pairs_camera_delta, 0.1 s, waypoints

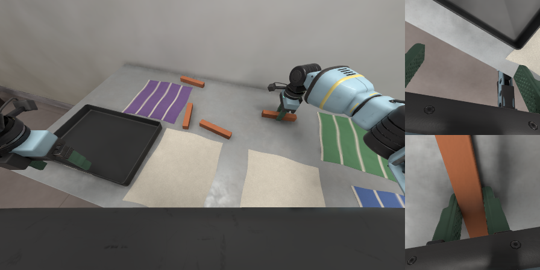R 361 -92 670, 0 58 81, 21 -80 57, 25. L -366 78 369, 0 58 82, 100 0 0, 110. Base. Head 0 55. Camera 1312, 0 -57 -82

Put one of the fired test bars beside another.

R: position x=-3 y=-16 z=-22 grip=-25 | L: position x=+0 y=+0 z=+0 rotation rx=+0.2 ry=-0.2 rz=+0.1 | base forward=+0 left=+0 turn_left=+0.0 | head pan=+0.8 tilt=-0.5
